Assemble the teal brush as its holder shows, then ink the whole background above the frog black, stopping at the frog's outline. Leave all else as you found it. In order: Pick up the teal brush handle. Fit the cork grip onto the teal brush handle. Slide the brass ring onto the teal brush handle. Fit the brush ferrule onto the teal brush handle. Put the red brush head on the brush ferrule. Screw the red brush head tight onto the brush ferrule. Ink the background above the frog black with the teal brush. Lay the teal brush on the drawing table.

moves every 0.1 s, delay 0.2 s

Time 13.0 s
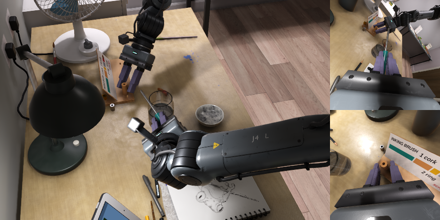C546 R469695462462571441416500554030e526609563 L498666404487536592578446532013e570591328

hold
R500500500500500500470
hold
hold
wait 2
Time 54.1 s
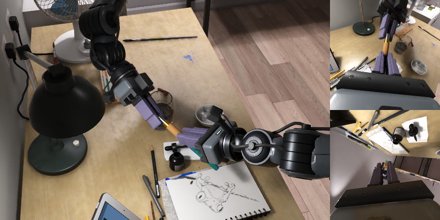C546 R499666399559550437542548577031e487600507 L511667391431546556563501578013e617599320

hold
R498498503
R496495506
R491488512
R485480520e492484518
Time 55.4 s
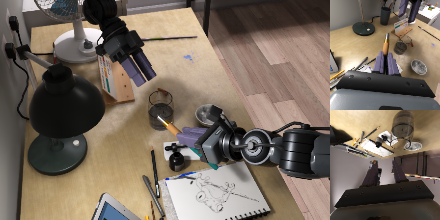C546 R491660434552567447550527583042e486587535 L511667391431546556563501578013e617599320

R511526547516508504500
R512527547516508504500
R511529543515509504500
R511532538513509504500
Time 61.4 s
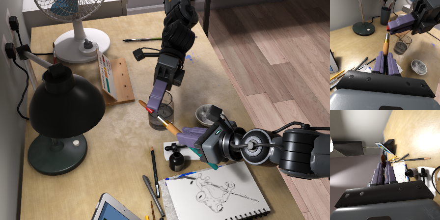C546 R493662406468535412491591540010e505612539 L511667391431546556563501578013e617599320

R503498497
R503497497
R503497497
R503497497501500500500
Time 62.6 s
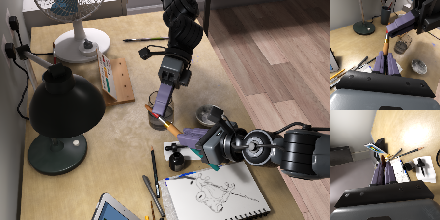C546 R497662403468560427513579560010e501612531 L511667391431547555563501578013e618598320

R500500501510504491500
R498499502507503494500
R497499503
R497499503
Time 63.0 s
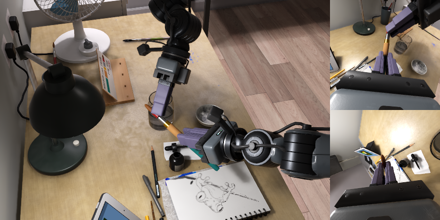C546 R496662403471574439526568569010e498613525 L511667391431546555563500578013e618599320

R497500503
hold
hold
R498500501501500500526
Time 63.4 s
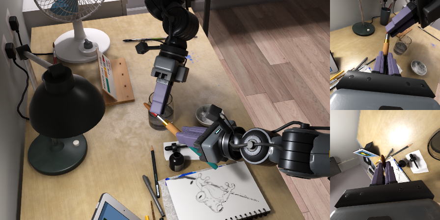C546 R496661404472575440527566570010e498612524 L511667391431546556563501578013e617599320

hold
hold
hold
hold
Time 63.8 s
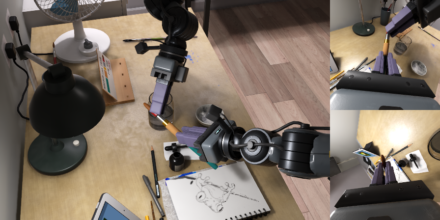C546 R496661404473575440527566570010e498612524 L511667391431546556563500578013e617599320

hold
R500500500
hold
R500500500499500500500
R500500500497498501500
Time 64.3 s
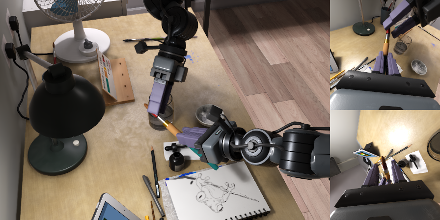C546 R495661404472575440527566570036e498612524 L511667391431546556563501578013e617599320

R501501500494494501500
R501502500488489502500
R500501499482484504500
R499500500479479507500
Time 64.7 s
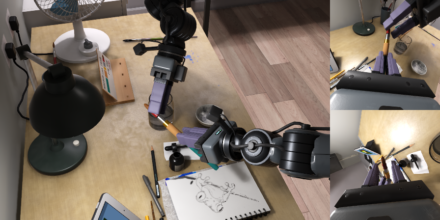C546 R496662404477568431520573565036e499611530 L511667391431546556563501578013e617599320

R499500499478476508500
R499500499478475509500
R500499499479474511500
R500500500481473512500
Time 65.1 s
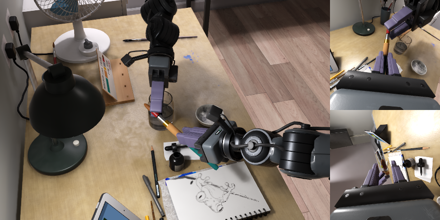C546 R495662403499541409492591541036e501609539 L511667391431546556563501578013e617599320

R501499500482472513500
R501499499483472516500
R502500499484471518500
R501499499486471520500
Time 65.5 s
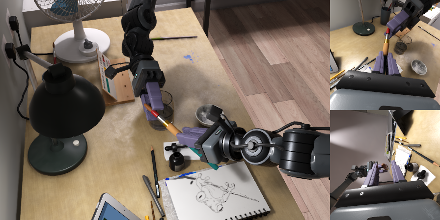C546 R495662404528521406465593511036e498608535 L511667391431546556563501578013e617599320

R501499499487472522500
R501499499487474524500
R501500500488475526488
R501500500489477528500
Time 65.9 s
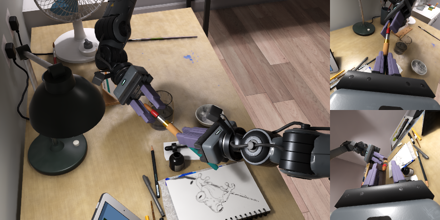C546 R496662403562517424439572467036e486599514 L511667391431546556563501578013e617599320

R500500500489479528500
R501500500488485522500
R501500500487491515500
R501501501491495508500
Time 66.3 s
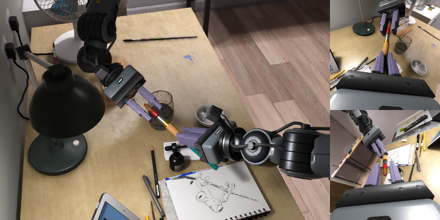C546 R496662403573533440432537437024e480587501 L511667391431546556563501578013e617599320

R500500500496498504500
hold
R500500500499500500500
hold
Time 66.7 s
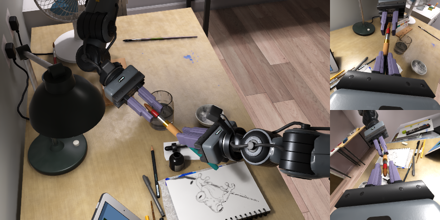C546 R496662403573534440432526431024e480586501 L511667391431546556563501578013e617599320

hold
hold
R500500500500500500483
hold
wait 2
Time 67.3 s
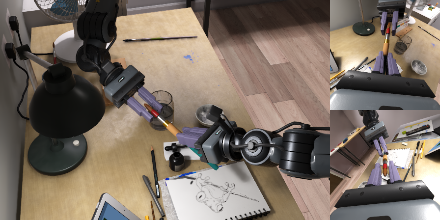C546 R496662403573533440432525431024e480586501 L511667391431546556563501578013e617599320

hold
hold
R500500500510504492500
R500500500528512478500
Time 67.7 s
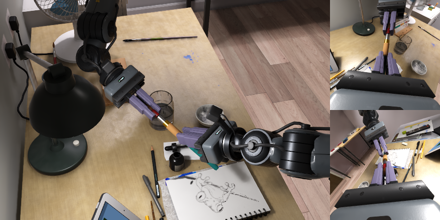C546 R496662403573533440432525431011e480586501 L511667391431546556563501578013e617599320

R500500500540518468500
R500501500543520466500
R500500500543520466500
R500500500543519465500
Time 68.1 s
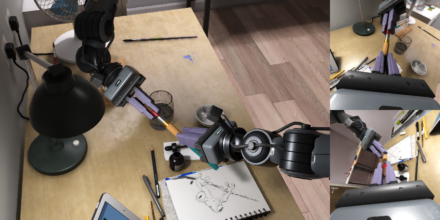C546 R496662403573533440440572466011e481588501 L511667391431546556563501578013e618599320

R500500500543519465500
R500500500543520465500
R500500500543520466500
R500501500543519465500
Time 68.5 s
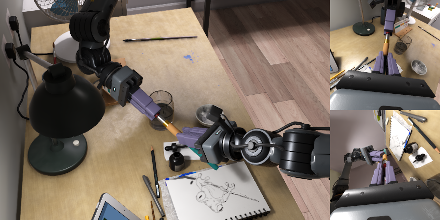C546 R496662403573533440495590543011e483594501 L511667391431546556563501578013e617599320

R500500499543519465500
R500500499543519465500
R500500500543519466500
R500500500543519466500
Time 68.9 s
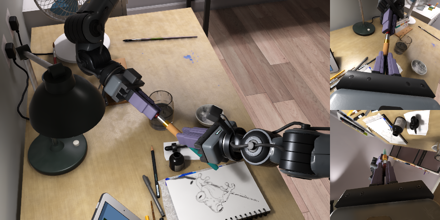C546 R496662403573533440550534580011e486599498 L511667391431546556563501578013e617599320

R500500500543520465500
R501501500543520465500e503506497
R500500500543519465500e501500499
R500500500543519465500e499499500
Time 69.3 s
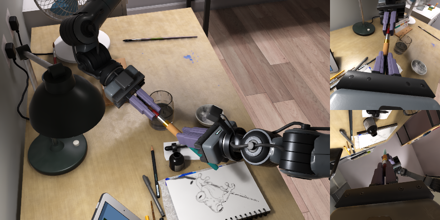C546 R496662403573533440568462562011e489603496 L511667391431546556563501577013e617599320

R500500500543519465500e500499501
R500500500543519465500e501499500
R500500500544519465500e502500499
R500500500544520465500e500501501
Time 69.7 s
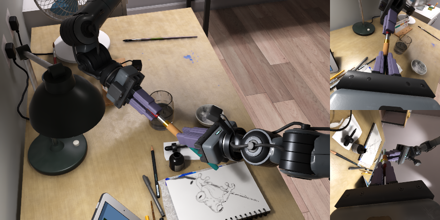C546 R496662403573533440535407491011e489603496 L511667391431546556563501578013e617599320

R500500500544520465500e500500501
R500500500543519465500e500500499
R500500500543519465500
R500500500543519465500
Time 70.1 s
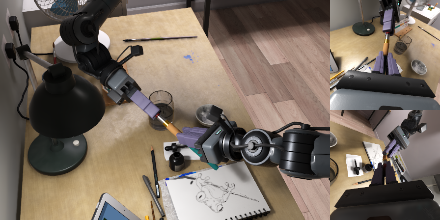C546 R496662403573533440475431432011e489603496 L511667391431546556563501578013e617599320

R501500500534515473500
R500500500516507488500
R500501500504502497500
hold
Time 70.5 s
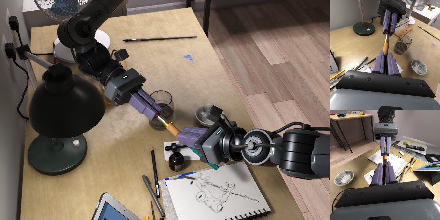C546 R496662403573533440442483420011e491606494 L511667391431546556563500578013e618599320

R500500500
R500500500500500501511
R500500500
hold
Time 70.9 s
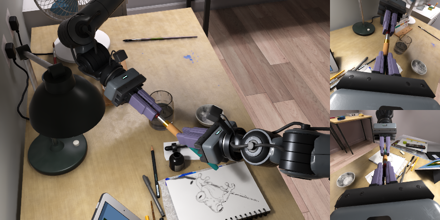C546 R496662403573533440442483420011e491606494 L511667391431546556563501577013e617599320

hold
hold
hold
R500500500490495508500e495493503
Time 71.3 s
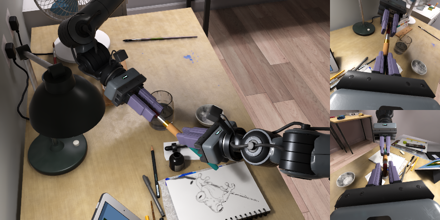C546 R496662403573533440442483420022e491606494 L511667391431546556563501578013e617599320

R500500500473487522500
R499500500461482532500
R500500500457481534500e492490509
R500500500457481534500
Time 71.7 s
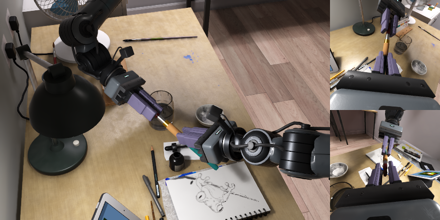C546 R496662403573534440466442426022e488603496 L511667391431546556563501578013e617599320

R500499500457481535500
R500500500457481535500
R500500500457480535500
R500500500457480535500
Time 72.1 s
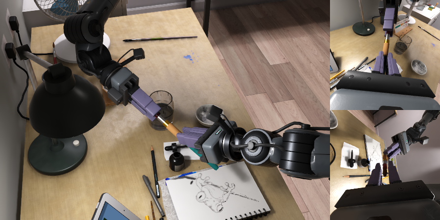C546 R496662403573533440517406469022e486599499 L511667391431546556563501578013e617599320

R499500500457481535500
R500500500457481535500
R500500500457481535500
R500500500457481535500
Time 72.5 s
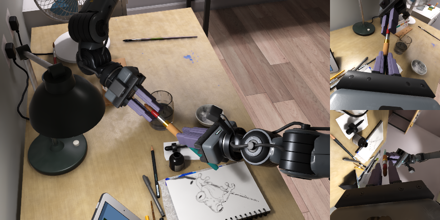C546 R496662403573533440563432539022e483595501 L511667391431546556563501578013e617599320

R500500500457481535500
R500500500457480535500
R500500500457480535500
R500500500457481535500
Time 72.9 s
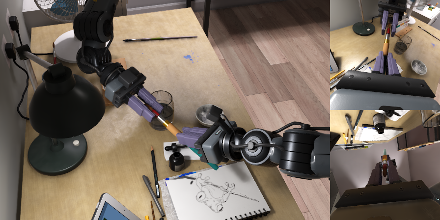C546 R496662403573533440556520580022e481589501 L511667391431546556563501578013e617599320

R500500500457481535500
R499500500457481535500
R500500500457481534500e497489493
R500500500457480534500
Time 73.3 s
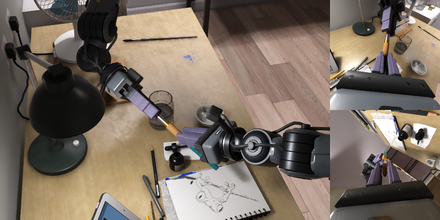C546 R496662403573533440505584553022e479585500 L511667391431546556563501578013e617599320

R500499499457480535500
R500500499457481535500
R500500500457481534500
R500500500457481534500e500499498
